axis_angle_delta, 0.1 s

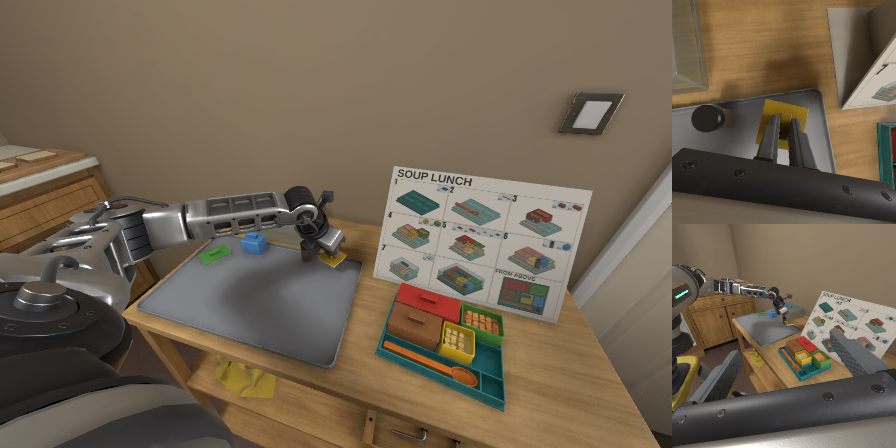R 302 -267 1147, 26 95 -15, 95 -22 21, 110. L 506 367 874, 47 -1 -89, -2 -100 0, 13. Base. Head 37 34. Camera 111 54 1304, 66 50 -56, 60 -80 0

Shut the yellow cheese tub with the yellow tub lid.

right position: 0.0 0.0 0.0
left position: -0.3 -4.4 3.7; rotation: 0.00 0.00 -1.00 11.4; gripper: 0.0
base: 0.0 0.0 0.0
head: -0.1 0.0
